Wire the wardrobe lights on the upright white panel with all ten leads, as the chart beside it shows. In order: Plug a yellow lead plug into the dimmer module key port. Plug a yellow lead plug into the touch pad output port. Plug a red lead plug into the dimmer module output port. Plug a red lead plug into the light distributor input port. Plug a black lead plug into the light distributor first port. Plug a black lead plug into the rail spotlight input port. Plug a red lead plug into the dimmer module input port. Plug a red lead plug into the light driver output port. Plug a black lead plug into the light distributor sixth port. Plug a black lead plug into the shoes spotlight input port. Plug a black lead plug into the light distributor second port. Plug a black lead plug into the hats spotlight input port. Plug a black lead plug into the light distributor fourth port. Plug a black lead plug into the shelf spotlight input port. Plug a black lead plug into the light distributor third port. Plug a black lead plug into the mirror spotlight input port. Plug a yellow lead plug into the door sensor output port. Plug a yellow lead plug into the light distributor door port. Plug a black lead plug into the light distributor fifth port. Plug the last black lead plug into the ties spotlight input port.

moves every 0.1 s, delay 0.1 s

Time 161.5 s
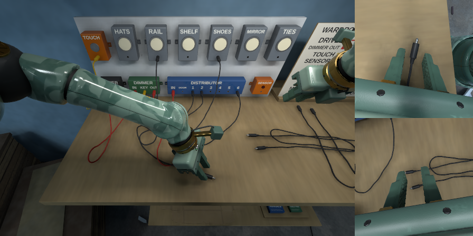C545 R580568333500586551600500499024e632531256 L522612300547587483466500406026e432530303 E500545

L510509497
L507504498
L501501499
hold
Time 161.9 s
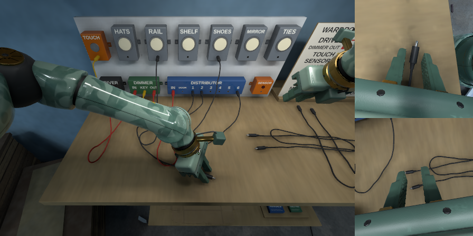C545 R580568333500586551600500499024e632531256 L523614299546587483464500407026e434533304 E500545

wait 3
L500500499
L501502499
L501503499500500500474
L500500499
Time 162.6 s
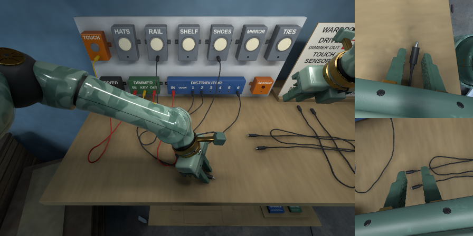C545 R580568333500586551600500499024e632531256 L524615299547587483464501407027e434533304 E500545

hold
L501499501
hold
hold
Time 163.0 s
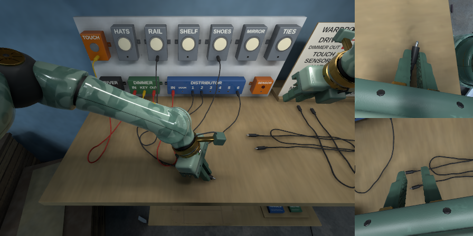C545 R580568333500586551600500499024e632531256 L523614299546587483464500407011e434533303 E500545

hold
L500492500
L499483501
L494468504500499500500
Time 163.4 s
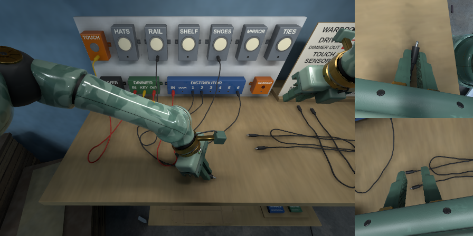C545 R580568333500586551600500499024e632530256 L523612299547587483464501407011e434532303 E500545

L487456508500497500500
L476451515499489500500e471465489
L465454522499482500500e463462484
L457458525500476500500
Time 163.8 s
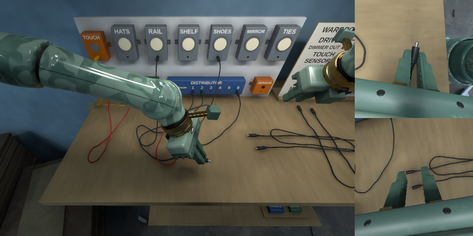C545 R580568333500586551600500499024e632531256 L516595304548587488475501403011e426522301 E500545

L452463526500473500500
L449466526500472500500
L447468526500472500500e462473467
L446469527500471500500e467476466
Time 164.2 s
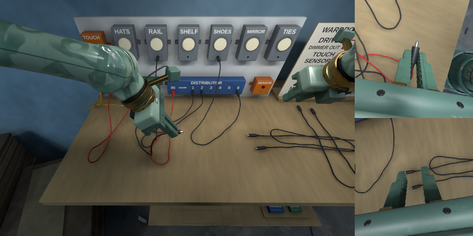C545 R580568333500586551600500499024e632531256 L496580316550586507513501401011e408508290 E500545

L446471529499471500500
L447472533499471500500e473494474
L449474537500471500500e477500480
L452476543500471501500e487502489
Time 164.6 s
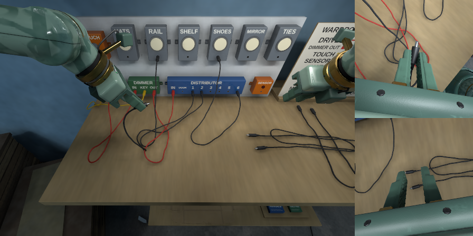C545 R580568333500586551600500499024e632531256 L475568329543586526552500414011e394501277 E500545

L456477548500471501500e496501497
L462481553500471500500e506499505
L468484557501470500500e516496512
L474489560501470501500e524500521
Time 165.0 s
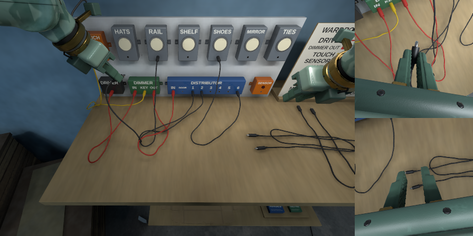C545 R580568333501586551600500499024e632530256 L458560350529587540582499442011e392502275 E500545

L479493561501471501500e531504527
L485499555501471500500e535505527
L491501546502472500500e535507525
L495501532502478501500
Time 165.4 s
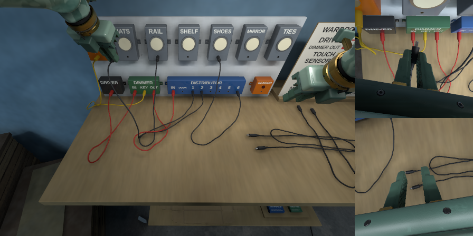C545 R580568333501586551600500499024e632530256 L450558373510587548598499480011e404503285 E500545

L497502519502486500500
L498501508501493500500
L499500503
hold
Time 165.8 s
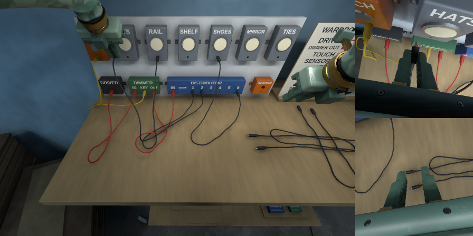C545 R580568333501586551600500499024e632531256 L449559381501587550600500498011e413505291 E500545

hold
hold
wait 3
L504501499500499500500
L509503499
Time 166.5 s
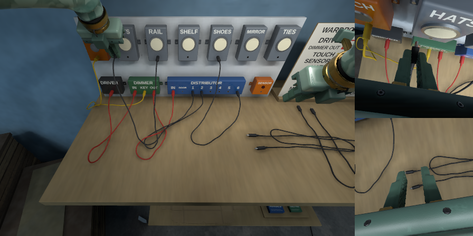C545 R580568333500586551600500499024e632531256 L449559381501587550600500498011e413505291 E500545

L513508500501500500500
L514512502501500500500
L511513504
L507511507501499500500
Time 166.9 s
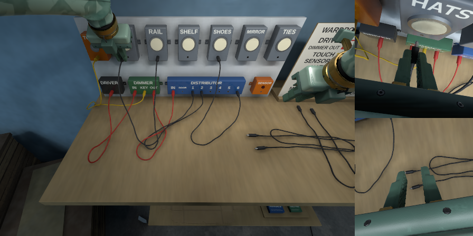C545 R580568333500586551600500499024e632531256 L455563382500586550600500499011e416506293 E500545

L504506507
L501502506
L499499506
L500500506
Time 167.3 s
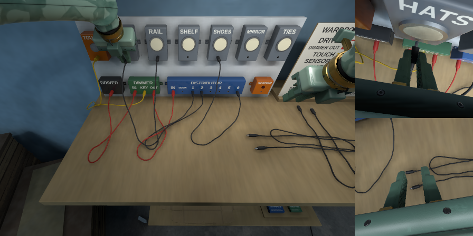C545 R580568333500586551600500499024e632531256 L456565385500586551600500500011e419508295 E500545

L500500507
L500500509
L500500511
L500500512
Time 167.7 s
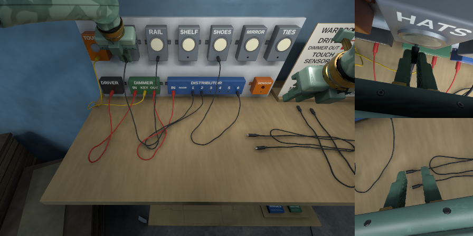C545 R580568334501586551600500499024e632531257 L456565387500587550600500500011e421510297 E500545

hold
hold
hold
R507504503500501500522 L499500504
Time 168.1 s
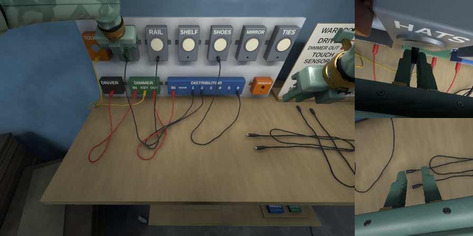C545 R580568334501586551600500499024e632531257 L456565388500587549600500500011e423512298 E500545

R516508506 L499500500502500500513
R529514513500503500500 L500500500
R540518519500504500500 L500499499
R547521526500504500500 L500493496
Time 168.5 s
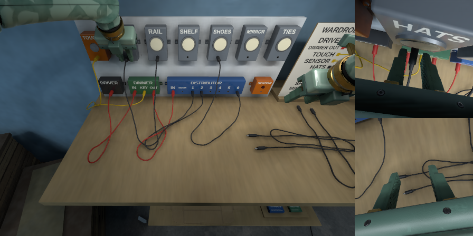C545 R588572337502586551600500496046e633532254 L456565387500586550600500500024e421511296 E500545

R550522532500504500500 L499486490
R549522537500505499500 L499480476e484478484
R548522539500505499500 L497478461
R546523539500504499500 L495483448500500500503e464477472
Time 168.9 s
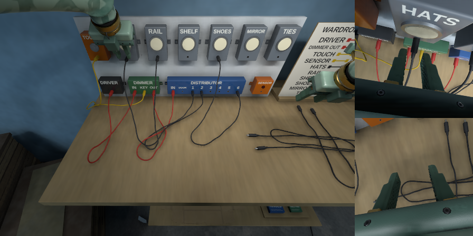C545 R608582351505587550600500490046e633536254 L455559380500586551600500500024e418505293 E500545

R545525538501504499500 L493489442
R542531537501505499500 L490496440
R539536534501505500500 L486502440e460495468
R530538525501505500500 L478508443e456506468
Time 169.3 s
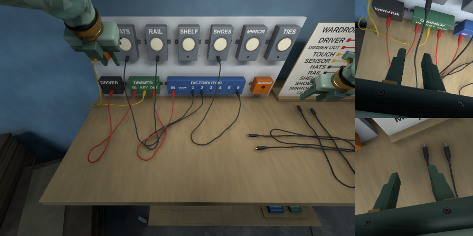C545 R627594367507587549599500484046e627540266 L452555357500585552600500499027e403497281 E500545

R519536516501505499500 L469513449499500499500e454516467
R509527508 L459519460e452531468
R504517503500502499500 L452522473
R501508501 L452521485
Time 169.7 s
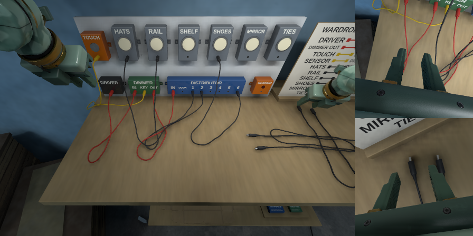C545 R634607373510587549598500479046e621547275 L438561338501585552600499499027e383503267 E500545

L459518493
L471513497499500501500e484525486
L483508499e490518492
L492504500
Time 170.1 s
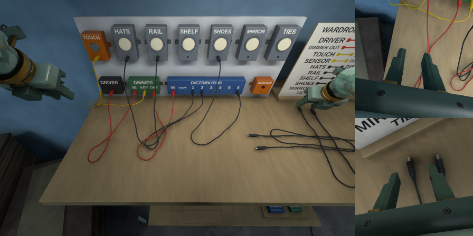C545 R634609373511587548598500479046e620548276 L424567335501586552600499499027e372516257 E500545

L497501500
hold
hold
R500500500501500500480
R499502500501499500500
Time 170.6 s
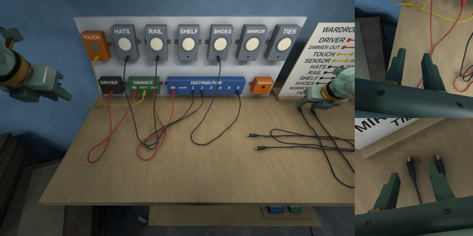C545 R634609373511587548598500479046e620548275 L422568335501586551600500499027e371519256 E500545

R498504499500498500500
R498505499500498500500
R498505500500498500500
R498505500500497500500
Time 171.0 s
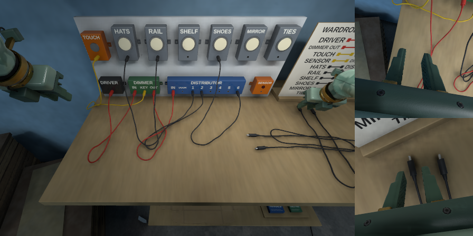C545 R633610373510587549598500481026e620549275 L422568335501586551600500499027e371519256 E500545

R497505500501497500500
R499504500
R501504501
R501504503
